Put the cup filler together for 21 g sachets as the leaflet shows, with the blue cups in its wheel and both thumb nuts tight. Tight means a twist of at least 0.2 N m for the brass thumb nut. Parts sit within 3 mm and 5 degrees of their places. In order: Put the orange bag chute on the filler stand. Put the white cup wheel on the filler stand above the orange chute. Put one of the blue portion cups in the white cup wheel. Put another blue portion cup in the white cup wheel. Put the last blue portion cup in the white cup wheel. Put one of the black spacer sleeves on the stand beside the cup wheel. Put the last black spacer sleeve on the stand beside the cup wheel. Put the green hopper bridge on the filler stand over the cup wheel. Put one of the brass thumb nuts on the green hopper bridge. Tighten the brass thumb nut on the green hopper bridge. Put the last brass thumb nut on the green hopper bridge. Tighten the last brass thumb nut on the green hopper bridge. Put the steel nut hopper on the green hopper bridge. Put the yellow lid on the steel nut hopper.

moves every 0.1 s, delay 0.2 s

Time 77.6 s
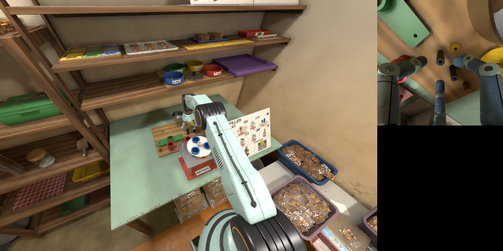C544 R499675424500600500570500571050t500467646i528516646m472516646e521581346 E476544

R499514500i498499501m502499501
R499509500t500503500i497498500m502499500
R500505500t500504499i495497499m505497499
Rt500502500i498499500m501499500
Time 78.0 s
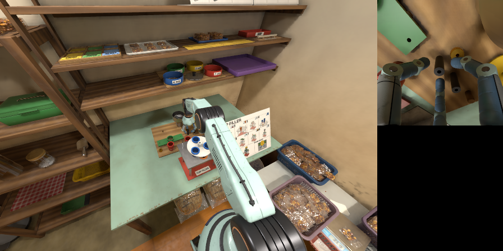C544 R499682424499600500570500571040t500472647i524514646m476514646e520585347 E476544

Rt500505498i495497498m505497498
Rt500499501i501500501m499501501
Rt500504501i498498501m503499501
Ri498499501m502499501
Rt500505500m503498500
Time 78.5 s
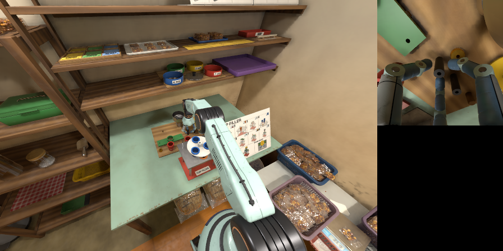C544 R499682424499600500570500571033t500476647i521512646m479512646e520586347 E476544

Rt500506500i496498500m504497500
Rt500506500i496498500m504498500
Rt500505500i496498500m504498500
Rt500506500i496498500m504498500
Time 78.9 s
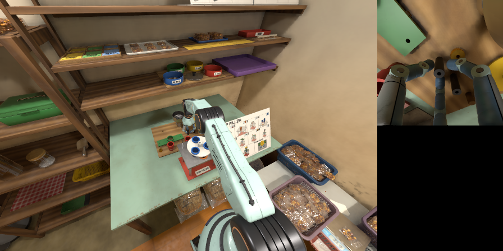C544 R499682424499600500570500571022t500483647i517510646m483510647e520586347 E476544

Rt500506500i496498500m504497500
Rt500506500i496498500m504497500
Rt500503499i498498499m503498499
Rt500507495i492495495m509495494
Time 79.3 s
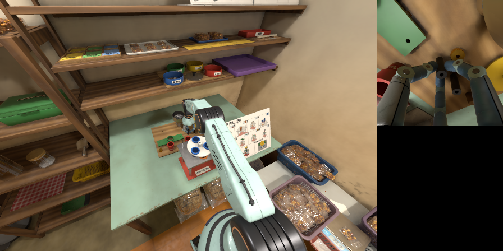C544 R499682424499600500570500571015t500487648i514509647m486508648e520586347 E476544

R500501500t500512492i486491491m515491490
Rt500514492i484490490m516490490
Rt500513493i485491491
hold
hold
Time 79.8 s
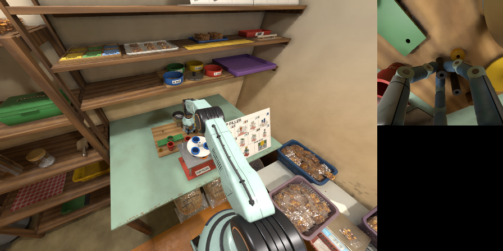C544 R499682424499600500570500571012t500488646i513507646m487508646e520586347 E476544

R500495500
R500489500
R500483500
R500480498500501499500
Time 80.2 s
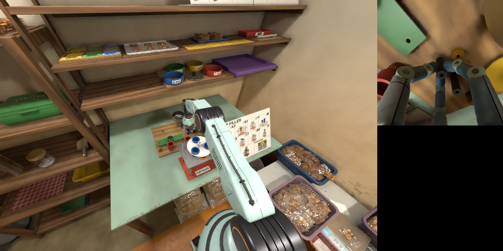C544 R499681424499600500570500571012t500488646i513507646m487508646e521584346 E476544

R498476491499505499500
R495474481498510499500
R493469472498514498500
R493465467498516497500
